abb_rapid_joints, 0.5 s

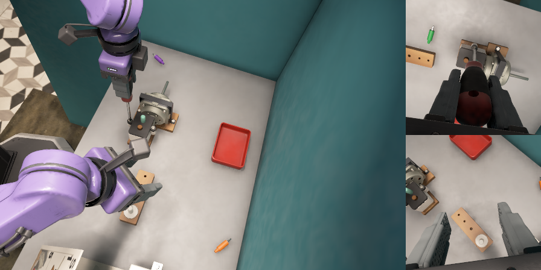R joints 102 61 88 101 79 73 -24, 589 -211 229, 42 40 -81, 69 -72 0, 60. L joints 140 -7 38 73 4 -85 58, 525 -15 229, 0 -1 -100, 13 99 -1, 33. Torso joints 748. Camera 640 -404 788, 9 46 -88, 99 6 13
T_ROB_R: MoveAbsJ [102.4,61.4,88.3,101.4,79.4,73.3,-24.1], vmax, fine, tool0;
T_ROB_R: g_MoveTo 60.1;
T_ROB_L: MoveAbsJ [139.6,-6.9,38.5,72.5,4.4,-85.0,58.3], vmax, fine, tool0;
T_ROB_L: g_MoveTo 33.0;
Set_torso [747.6];

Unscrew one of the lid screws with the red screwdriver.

T_ROB_R: MoveAbsJ [102.4,61.3,88.3,101.3,79.4,73.2,-24.1], vmax, fine, tool0;
T_ROB_L: MoveAbsJ [144.5,-13.9,28.5,73.1,17.4,-82.7,118.3], vmax, fine, tool0;
T_ROB_L: g_MoveTo 0.9;
